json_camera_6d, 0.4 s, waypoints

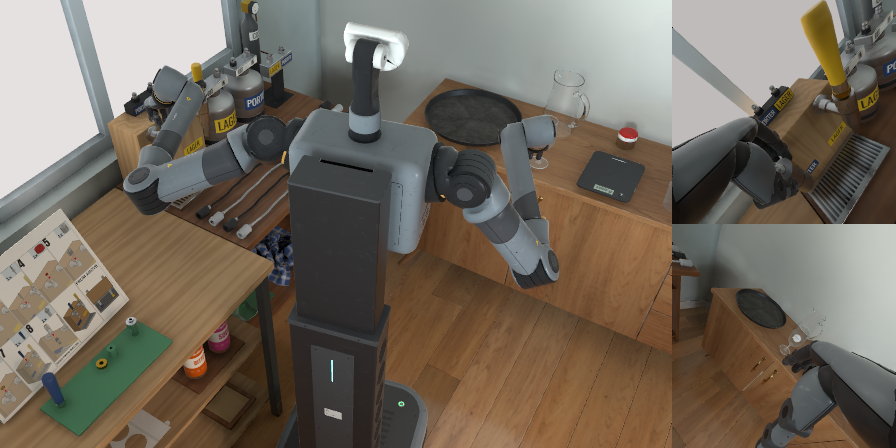R 517 -158 1895, 1 73 68, 32 -65 69, 96, tips 17 -13 122, 29 106 123, 6 107 125, -18 107 121. L -476 -277 1945, 1 74 68, 64 51 -57, 23, tips 17 -26 123, 25 -65 125, 6 -66 124, -13 -41 59. Base. Camera 1395, -1 -73 -68
{"right": {"position": [0.517, -0.158, 1.895], "rotation": [-0.947, -0.215, 0.238, 0.321, -0.649, 0.690], "gripper": 0.096, "thumb": [0.017, -0.013, 0.122], "index": [0.029, 0.106, 0.123], "middle": [0.006, 0.107, 0.125], "ring": [-0.018, 0.107, 0.121]}, "left": {"position": [-0.476, -0.277, 1.945], "rotation": [0.764, -0.442, 0.469, 0.645, 0.511, -0.568], "gripper": 0.023, "thumb": [0.017, -0.026, 0.123], "index": [0.025, -0.065, 0.125], "middle": [0.006, -0.066, 0.124], "ring": [-0.013, -0.041, 0.059]}, "base": [0.000, 0.000, 0.000]}

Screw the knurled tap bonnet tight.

{"right": {"position": [0.517, -0.158, 1.895], "rotation": [-0.947, -0.215, 0.238, 0.321, -0.648, 0.690], "gripper": 0.096, "thumb": [0.017, -0.013, 0.122], "index": [0.029, 0.106, 0.124], "middle": [0.006, 0.107, 0.125], "ring": [-0.018, 0.107, 0.121]}, "left": {"position": [-0.477, -0.275, 1.946], "rotation": [0.993, 0.073, -0.091, -0.116, 0.678, -0.726], "gripper": 0.009, "thumb": [0.022, -0.065, 0.106], "index": [0.023, -0.044, 0.117], "middle": [0.006, -0.048, 0.116], "ring": [-0.013, -0.041, 0.058]}, "base": [0.000, 0.000, -0.001]}
